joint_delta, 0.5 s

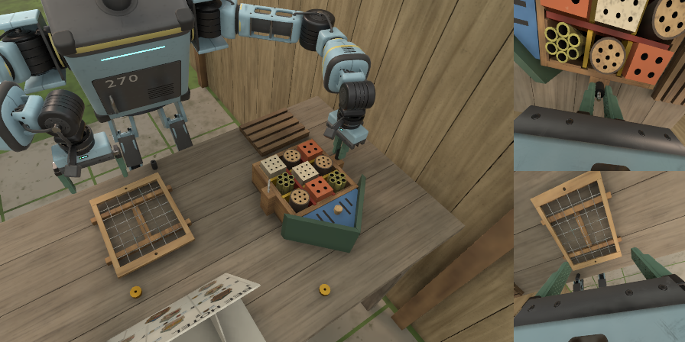R joints 130 45 -95 117 101 -90 72, 437 -182 1000, 0 0 -100, 0 -100 0, 110. L joints 114 61 -89 80 89 -89 -66, 552 459 922, 0 1 -100, -100 -9 0, 16. Torso joints 411. Base. Camera 1045 -68 1651, -56 29 -77, 43 90 2

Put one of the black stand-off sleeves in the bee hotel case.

L493499500501497508501514 B500500500
